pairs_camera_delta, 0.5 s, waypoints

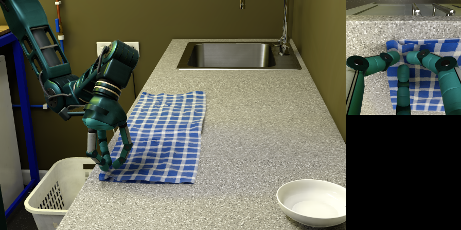R -145 110 1139, 6 95 31, 60 -28 75, 12, tips 0 -15 152, 12 7 152, -12 7 152. Camera 1432, -3 -94 -34

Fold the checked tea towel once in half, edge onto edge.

position x=+1 y=-22 z=-7 rotation rx=-4.4 ry=+1.2 rz=-3.1 grip=+7 thumb thumb_x=+0 thumb_y=-3 thumb_z=+1 index index_x=+4 index_y=+2 index_z=+1 middle middle_x=-4 middle_y=+2 middle_z=+1
